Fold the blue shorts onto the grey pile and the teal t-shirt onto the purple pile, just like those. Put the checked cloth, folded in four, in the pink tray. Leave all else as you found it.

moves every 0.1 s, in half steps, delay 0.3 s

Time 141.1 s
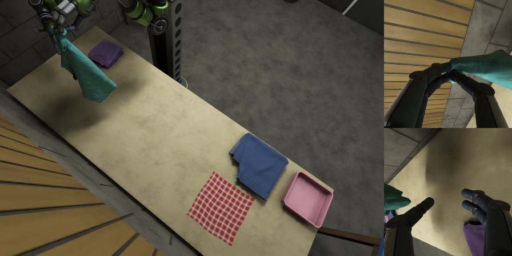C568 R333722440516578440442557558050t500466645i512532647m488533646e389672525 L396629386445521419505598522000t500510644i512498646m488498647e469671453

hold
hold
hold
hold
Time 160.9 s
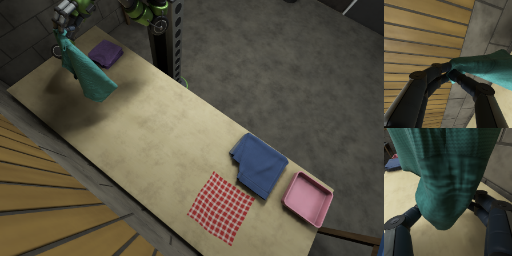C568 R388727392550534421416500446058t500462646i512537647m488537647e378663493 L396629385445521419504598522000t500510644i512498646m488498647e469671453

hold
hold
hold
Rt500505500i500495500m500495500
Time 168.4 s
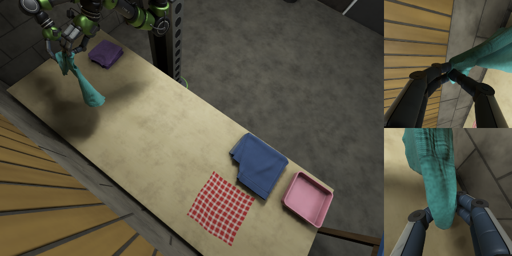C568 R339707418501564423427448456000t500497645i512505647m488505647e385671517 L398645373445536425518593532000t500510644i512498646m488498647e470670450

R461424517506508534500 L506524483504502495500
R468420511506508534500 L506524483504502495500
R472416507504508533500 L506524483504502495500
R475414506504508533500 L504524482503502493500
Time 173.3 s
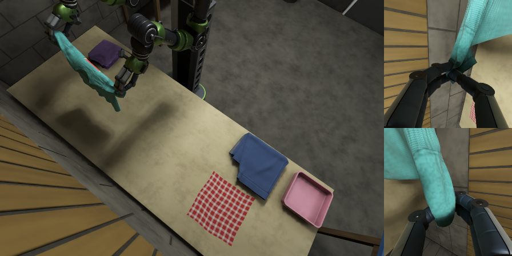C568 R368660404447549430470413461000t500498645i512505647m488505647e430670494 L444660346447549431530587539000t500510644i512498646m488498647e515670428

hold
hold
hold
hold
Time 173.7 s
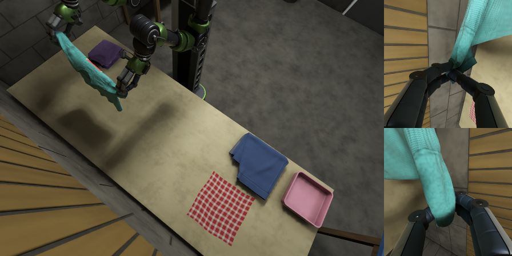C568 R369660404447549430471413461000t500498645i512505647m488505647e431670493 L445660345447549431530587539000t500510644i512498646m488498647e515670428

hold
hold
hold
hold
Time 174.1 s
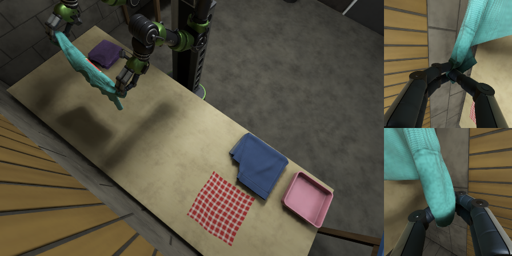C568 R369660404447549430471413461000t500498645i512505647m488505647e430670494 L445660345447549431530587539000t500510644i512498646m488498647e515670428

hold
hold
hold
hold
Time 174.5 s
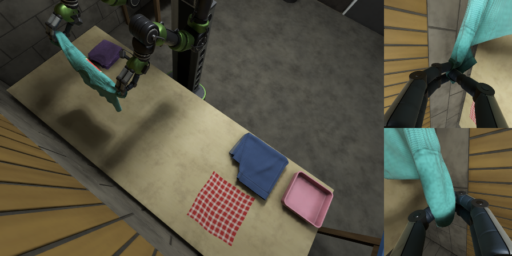C568 R369660404447549430471413461000t500498645i512505647m488505647e431670494 L445660345447549431530587539000t500510644i512498646m488498647e515670428

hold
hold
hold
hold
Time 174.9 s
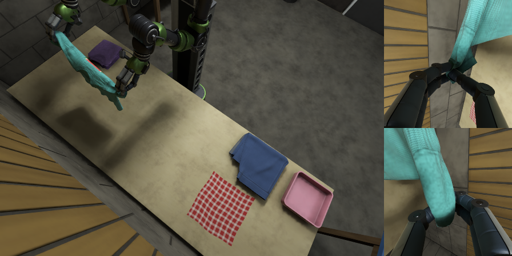C568 R369660404447549430471413461000t500498645i512505647m488505647e431670494 L445660345447549431530587539000t500510644i512498646m488498647e515670428

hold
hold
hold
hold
R496508494503500499500 L496508494501500498500
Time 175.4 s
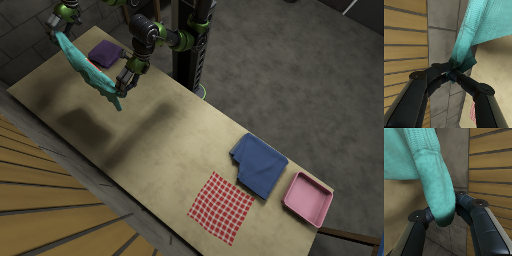C568 R369660404447549430471413461000t500498645i512505647m488505647e431670494 L445660345447549431530587539000t500510644i512498646m488498647e515670428

R488520483504500497500 L488520483504500497500
R477538469507500494500 L475534468507500494500
R468550460508502493500 L467546458510500494500
R464556454511502492500 L463554452511500492500
R464558454511502492500 L462556449511500492500
R464558454511500492500 L464554450511500492500
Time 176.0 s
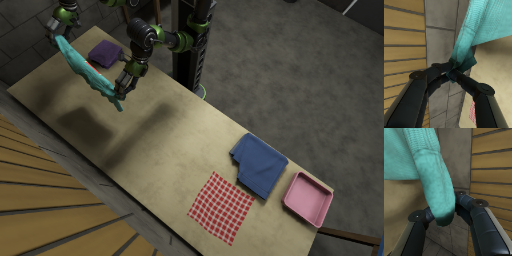C568 R367665400448552432469415458000t500498645i512505647m488505647e428669490 L442664342448552432532585541000t500510644i512498646m488498647e512668425

R466558455511500492500 L465554453511500492500
R469560459510500494500 L467558458510500494500
R473564463510500494500 L471564462508500493500
R475570468508500493500 L474570466508500493500
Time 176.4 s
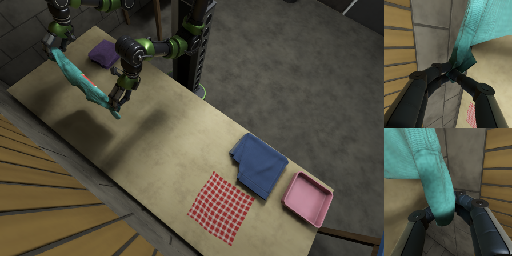C568 R360676391451559436464419453000t500498645i512505647m488505647e423666483 L435675332451559436536581547000t500510644i512498646m488498647e507665418

R477570469508500493500 L477572469508500493500
R476572471508500493500 L477572469508500493500
R480572473507500494500t500524485 L480572473507500494500
R490572489507500494500 L491572487507500494500
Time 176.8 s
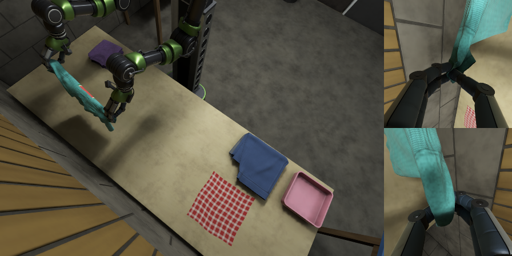C568 R354688384453565440460424449000t500498645i512505647m488505647e419663478 L430687325453565440540576551000t500510644i512498646m488498647e502662412

R504572506507500494500 L504572506507500494500
R518568524506500496500 L518568524506500496500
R528566535506500496500 L528566535506500496500
R533566542506500496500 L533566542506500496500
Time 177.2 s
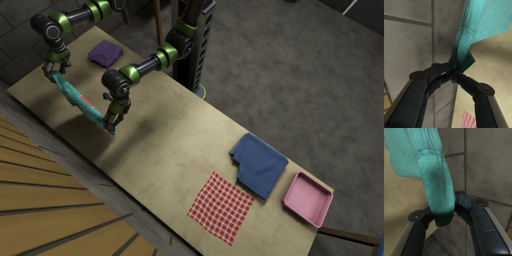C568 R351701380456569443457428445000t500498645i512505647m488505647e417661474 L426700321456569443543572555000t500510644i512498646m488498647e500660409

R534566545504500495500 L535566543506500496500
R536562546504500495500 L535562547504500495500
R539558549504500495500 L539558549504500495500
R541552553506500496500 L539554554504500495500
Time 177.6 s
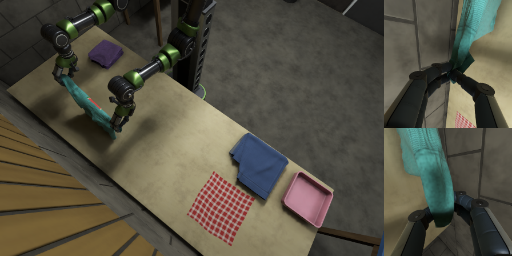C568 R355712385458572445456431443000t500498645i512505647m488505647e419663478 L430711325458572445544569557000t500510644i512498646m488498647e502662412

R542552555506500496500 L542552555506500496500
R542552555506500496500 L542552555506500496500
R542552555506500496500 L543552554506500496500
R542552555504500495500 L543552554506500496500
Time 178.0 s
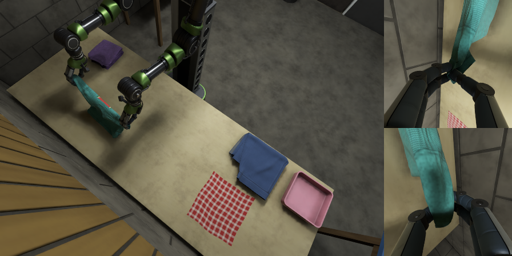C568 R362724395460575448454434441000t500498645i512505647m488505647e425668487 L437723335460575448546566559000t500510644i512498646m488498647e509667421

R542552555504500495500 L542552555504500495500
R543548558504500495500 L543548558504500497500
R545544559 L545544559
R547540560 L546540562503500499500
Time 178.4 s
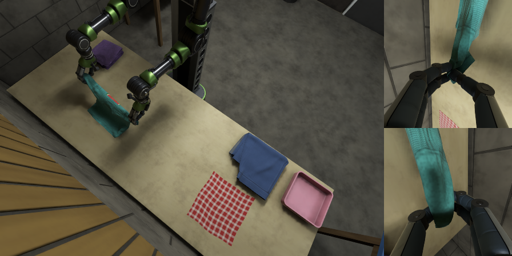C568 R370734404462578450452437439000t500498645i512505647m488505647e431670494 L445733345462578451548563562000t500510644i512498646m488498647e515669428

R548540562503500499500 L548540562
R548540562 L548540562501500498500
R546540562 L548542562501500498500
R546540562 L547540560
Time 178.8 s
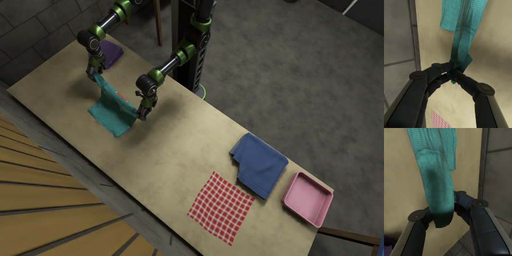C568 R378742414463579452451439438000t500498645i512505647m488505647e437672503 L453741355463579452548561563000t500510644i512498646m488498647e522672436

R546540562501500498500 L546542562503500499500
R548542562 L546540562503500499500
R547540560 L546540562
R549538561 L548538562
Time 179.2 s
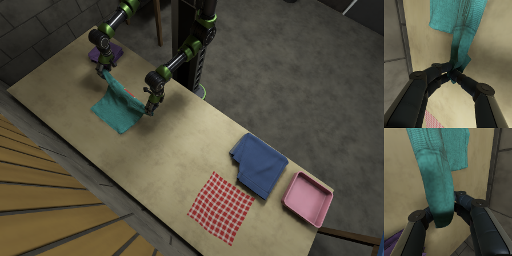C568 R386749425463580453451440437000t500498645i512505647m488505647e443672513 L461748366463580452549560563000t500510644i512498646m488498647e530672445

R548538562 L548538562
R549536565 L550536563
R549536565499500502500 L550536563497500501500
R549534565496500503500 L550534563496500503500
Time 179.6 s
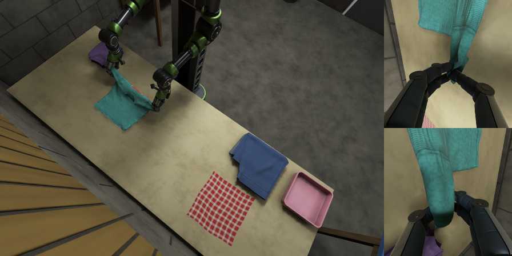C568 R394757436464580453450441437000t500498645i512505647m488505647e448671522 L469756376464581453549559564000t500510644i512498646m488498647e537672452

R549536565 L550534563
R549536565496500503500 L549534565496502503500
R548534562496500505500 L548536562494500504500
R540530552494498504500 L541532553494500504500
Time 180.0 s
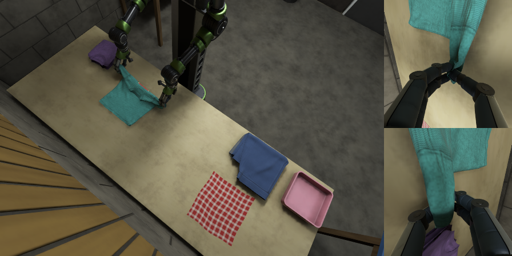C568 R403763447463580452451439437000t500498645i512505647m488505647e453669531 L478762387463580452549560563000t500510644i512498646m488498647e545670460

R530524539494500504500 L532524540496500505500
R518514522 L519512525
hold
hold
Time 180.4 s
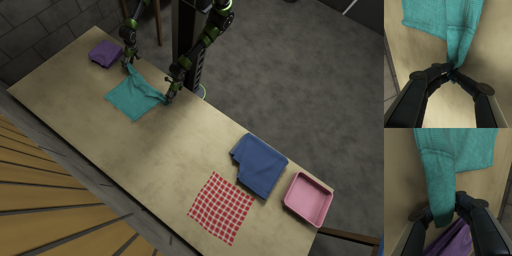C568 R410769457461577450453437439000t500498645i512505647m488505647e456667539 L486768397461577450547563561000t500510644i512498646m488498647e552667466

R500500500
hold
hold
hold
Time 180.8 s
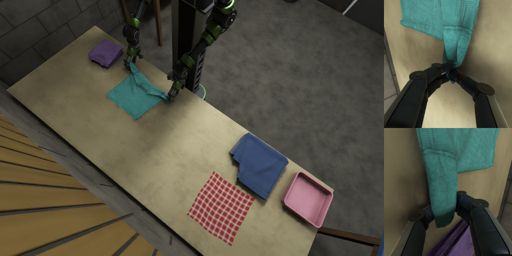C568 R412770459460576449453436440000t500498645i512505647m488505647e456667541 L487769400461577449547564561000t500510644i512498646m488498647e553667467

L500502500
R501500498 L501502498
hold
hold
hold
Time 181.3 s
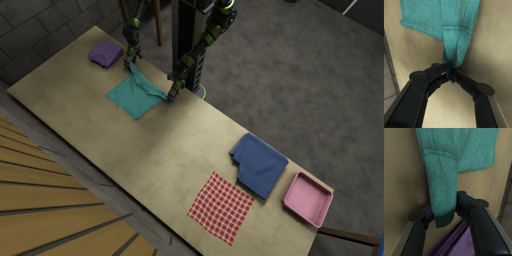C568 R412770459461576449453436440000t500498645i512505647m488505647e456667541 L487769399461577449547564561000t500510644i512498646m488498647e553667466

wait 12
R499498502i500481490 L500498500i500516491m500518490
R499496502t500512492i500491494m500491494 L500496500t500488493i500506495m500508494
R499494502t500488499i500511499m500511499 L503496499t500507499i500488499m500487499
R499494502t500474501i500520500m500519500 L503496499t500519501i500474501m500473500
R499494502t500473502i500520501m500526501 L503496499t500524503m500474501
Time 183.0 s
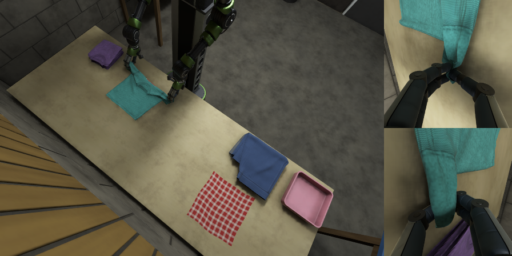C568 R412770459461576449453436440000t500498645i512505647m488505647e456667541 L487769399461577449547564561000t500510644i512498646m488498647e552667467

R497494501t500478501i500520501 L501494498t500518502i500479501m500480501
Rt500490500i500511500m500510500 Lt500508501i500490500m500491500
R497494501 L501496498t500502500m500497500
L502496501
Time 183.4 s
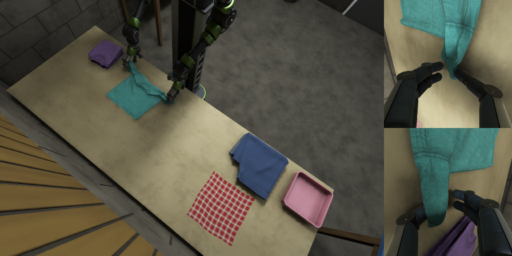C568 R412769459461577449453436440032t500474646i512523646m488525647e456666541 L488769399461577449547564561036t500528645i512476647m488474647e553667467

R499494502 L503494499
R499494502 L503494499
R499494502
R499496502 L502496501
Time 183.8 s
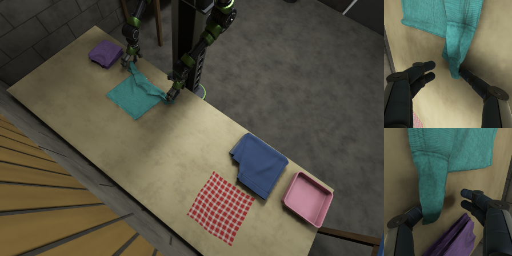C568 R411768459461576449453436440046t500468646i512531646m488531647e457666541 L488768399461577449547564561046t500532646i512469647m488469647e553667468

R499496502 L503496499
R499494502 L503494499
R499494502 L501494498
R499494502
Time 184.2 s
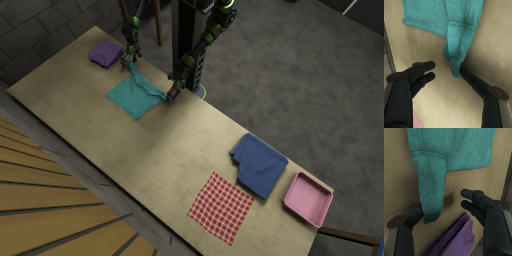C568 R411768459461577449453436440046t500468646i512531646m488531647e457666542 L488767399461577449547564561046t500532646i512469647m488469647e553667468

L501496498
R499496502
hold
hold
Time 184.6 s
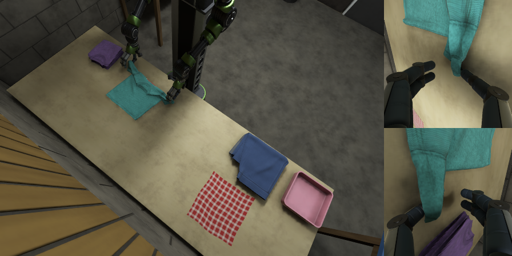C568 R411767460461577449453436440046t500468646i512531646m488531647e458666542 L488766398461577449547564561046t500532646i512469647m488469647e553666469

R500500500
hold
R499500502 L502498501
R492496507 L508496497
R485492517 L519492493
R475486530 L533488487
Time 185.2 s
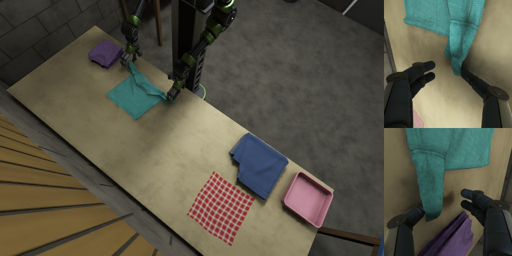C568 R411766460461577449453436440046t500468646i512531646m488531647e458666542 L488766398461577449547564561046t500532646i512469647m488469647e553666469

R467480537 L542482482
R468468531504500497500 L537472478502500496500
R471458519507500494500 L524462476505500494500
R477446502511500494500 L512450475509500491500
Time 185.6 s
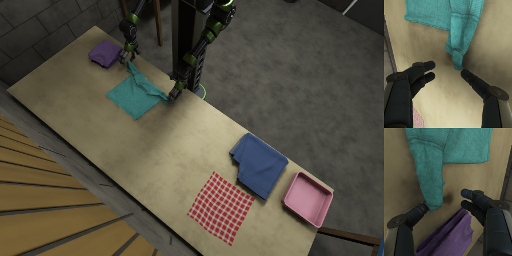C568 R407764464461576449453436440046t500468646i512531646m488531647e464665541 L493764396460577450547564561046t500532646i512469647m488469647e551666473

R479442492513500491500 L504444473511500490500
R481438484514500489500 L498440472514500489500
R483438485514500489500 L497440474514498489500
R486446487512500493500 L497450479511498490500
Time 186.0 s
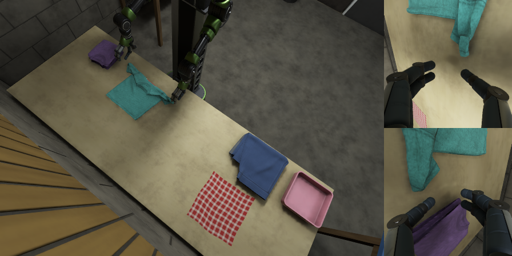C568 R403756466464581453451441436046t500468646i512531646m488531647e467665539 L497756392464581453550559563046t500532646i512469647m488469647e548666475

R489458490510500494500 L499460484508500493500
L500478491506500496500
R498490499
hold
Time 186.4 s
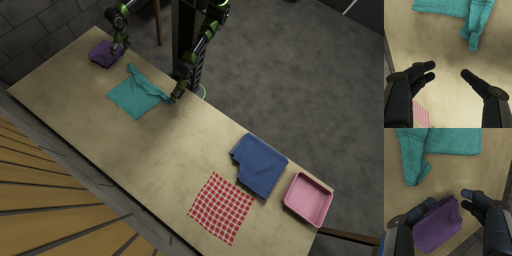C568 R400746464469586459447449432046t500468646i512531646m488531647e464666536 L496747388469586459553551568046t500532646i512469647m488469647e545667471

R500498500
hold
hold
hold
R498500499
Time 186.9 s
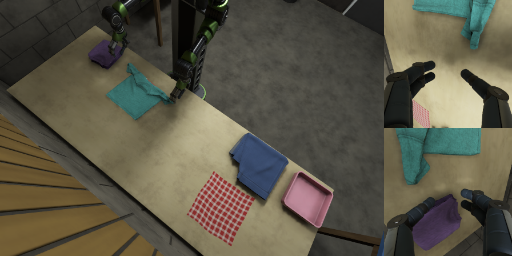C568 R400745464470587460447450432046t500468646i512531646m488531647e464666535 L496746388469587461553550569046t500532646i512469647m488469647e544668471

hold
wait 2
R508504493504500497500t500496500i500504500m500504500 L490502506504500497500t500504500i500496500m500496500
R516508485506500492500t500488500i500512500m500513500 L481506513509500495500t500512500i500488500m500487500
R527516475510498487500t500480500i500520500m500520500 L466514520516502494500t500520500i500480500m500480500
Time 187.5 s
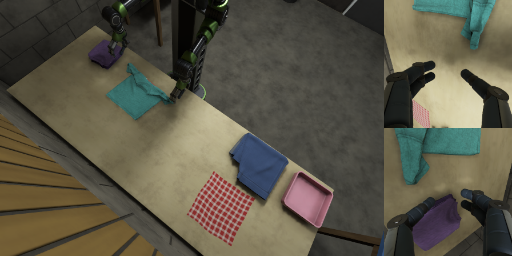C568 R399745463470587460447450432046t500468646i512531646m488531647e464667535 L496746388469587461553550569046t500532646i512469647m488469647e544668471

R535520468513498482500t500479500i500521500m500521500 L457518526521502492500t500521500i500479500m500479500
R538522461517498479500 L450520527524502491500
R539524459517500477500 L448522531525502490500
R541524460517498477500 L448522531525502490500
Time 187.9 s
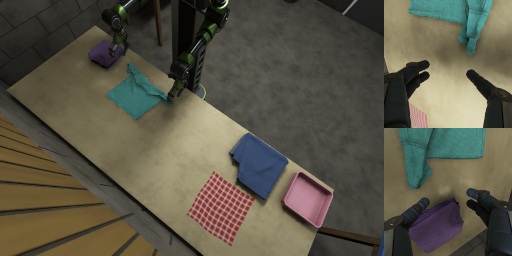C568 R404747460475590465444457429082t500450646i512549647m488549647e459668533 L491748391472590468555543572082t500550646i512451647m488451647e544669465

R541524460516498476500 L448522531525502490500
R543524461515498478500 L448522531527502490500
R543524461515498478500 L450522532527502490500
R544524463515498478500 L450522532526502492500
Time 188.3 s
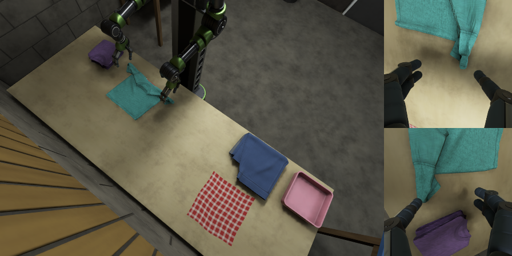C568 R411752453488596475440473425096t500443646i512556647m488555647e450671525 L482752397478596482558528577095t500557646i512445647m488445647e540671455

R541526464515498478500 L452524532524502491500
R542528467515498478500 L453528533524502491500
R544528468514498480500 L453530533523502493500
R544530468512496479500 L455530534523502493500
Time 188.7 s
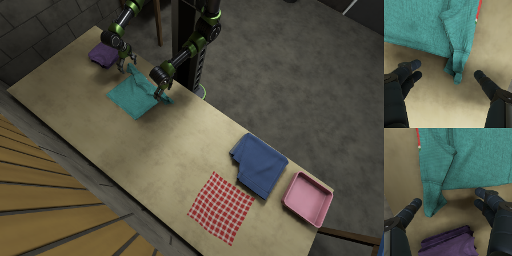C568 R419757446501599483438488422096t500443646i512556647m488556647e444672515 L473757402484599497560512579096t500557646i512444647m488444647e531672446

R543532469511496481500 L456530532520504494500
R534538479509498485500 L468536527518502495500
R527542489507498490500 L481542522512502497500
R516542499 L493542514
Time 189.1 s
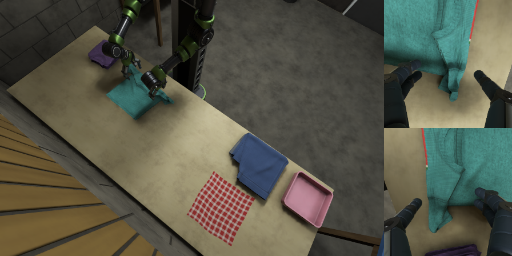C568 R426762440513599492439502421096t500443646i512556647m488556647e439672503 L465762408489599510561498579096t500557646i512444647m488444647e521672438

R510534502 L499536511
R505520504 L502520505
L503508504
hold
